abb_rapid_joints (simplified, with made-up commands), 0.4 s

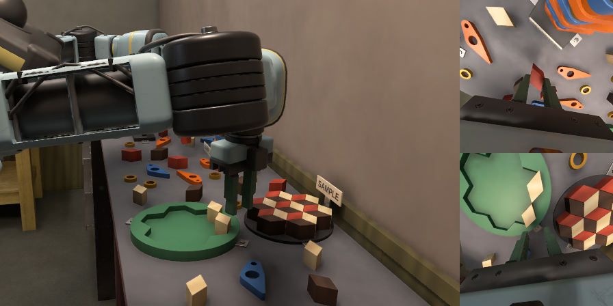R joints 135 29 -105 102 -80 80 -47, 502 -114 73, 0 0 -100, 89 46 0, 31. L joints 129 64 -97 101 94 -90 63, 509 375 82, 0 0 -100, 44 -90 0, 26. Torso joints 354. Base. Camera 245 -817 401, 30 91 -30, 95 -30 5
T_ROB_R: MoveAbsJ [134.7,29.3,-105.1,101.8,-79.7,79.6,-47.5], v10, fine, tool0;
T_ROB_R: g_MoveTo 31.2;
T_ROB_L: MoveAbsJ [129.4,63.6,-96.9,101.2,93.8,-90.1,63.1], v10, fine, tool0;
T_ROB_L: g_MoveTo 26.1;
Set_torso [353.9];
Set_base [0.0,0.0,0.0];

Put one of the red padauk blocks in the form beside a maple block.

T_ROB_R: MoveAbsJ [133.3,32.9,-105.7,89.5,-79.4,81.5,-55.9], v300, fine, tool0;
T_ROB_R: g_MoveTo 43.2;
T_ROB_L: MoveAbsJ [130.7,55.4,-96.3,107.4,96.2,-90.5,72.1], v300, fine, tool0;
T_ROB_L: g_MoveTo 22.3;
